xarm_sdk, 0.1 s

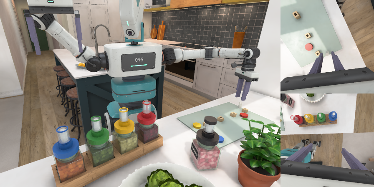R 342 -377 409, 0 0 -100, 0 -100 0, 128. L 376 568 84, 0 0 -100, -98 20 0, 36. Base. Camera 1024 -330 500, -86 33 -39, 36 93 0
right.set_servo_cartesian([342.3, -377.4, 408.6, -180.0, 0.0, 0.0])
right.set_gripper_position(850)
left.set_servo_cartesian([375.9, 568.2, 83.6, -179.8, -0.1, -101.6])
left.set_gripper_position(242)
base.move(0.0, 0.0, 0.0)

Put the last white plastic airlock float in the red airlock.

right.set_servo_cartesian([342.3, -377.3, 408.6, -180.0, 0.0, 0.0])
left.set_servo_cartesian([377.4, 572.0, 74.6, -179.9, 0.0, -101.6])
